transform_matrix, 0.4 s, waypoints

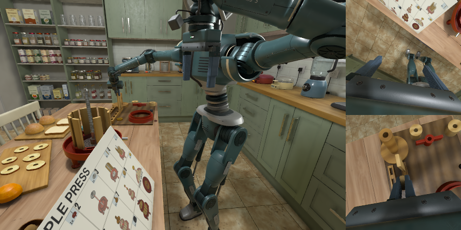R 413 -674 162, -18 -42 -89, -92 40 0, 10. L 329 306 420, 0 0 -100, 0 -100 0, 110. Base. Camera 599 700 490, -42 -84 -35, -90 44 2
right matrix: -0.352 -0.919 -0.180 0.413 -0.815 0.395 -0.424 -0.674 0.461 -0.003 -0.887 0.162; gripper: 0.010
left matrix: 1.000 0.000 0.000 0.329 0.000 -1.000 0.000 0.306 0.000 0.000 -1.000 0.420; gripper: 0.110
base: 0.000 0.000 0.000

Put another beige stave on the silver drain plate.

right matrix: -0.341 -0.926 -0.164 0.418 -0.819 0.378 -0.433 -0.669 0.462 -0.013 -0.887 0.312; gripper: 0.000
left matrix: 1.000 0.000 0.000 0.329 0.000 -1.000 0.000 0.307 0.000 0.000 -1.000 0.420
